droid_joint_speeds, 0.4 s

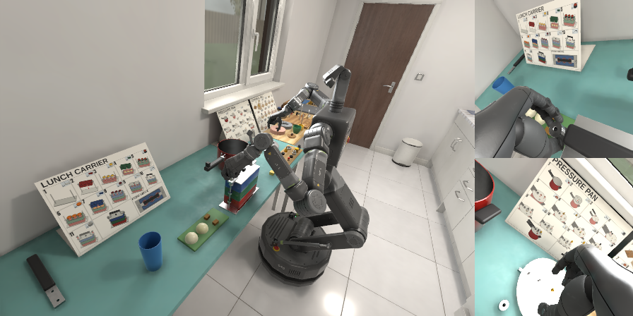R joints 109 44 -98 139 -118 86 -84, 377 -117 194, 0 0 -100, 100 1 0, 32, tips 15 14 124, 15 79 126, 6 43 74, -10 41 66, -22 39 59. L joints -28 54 66 129 54 -99 50, 281 542 200, 13 -11 -99, -63 -78 0, 17, tips 14 -29 124, 24 -59 126, 6 -63 124, -10 -43 56, -22 -42 51. Torso joints 260. Base. Camera -123 1211 764, 43 -74 -51, -84 -54 9

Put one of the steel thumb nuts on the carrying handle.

[0.00, 0.00, 0.00, 0.00, 0.00, 0.00, 0.00, 0.67, 0.000, 0.000, 0.000, 0.000, 0.005, 0.001, -0.001, -0.001, 0.007, 0.000, 0.000, 0.000, 0.000, 0.000, 0.000, -0.01, -0.03, -0.02, 0.01, -0.02, 0.03, -0.01, 0.98, 0.003, -0.011, -0.003, -0.001, 0.004, -0.001, 0.000, 0.004, -0.001, 0.000, 0.000, 0.000, 0.000, 0.000, 0.000, 0.000, 0.000, 0.000, 0.000]
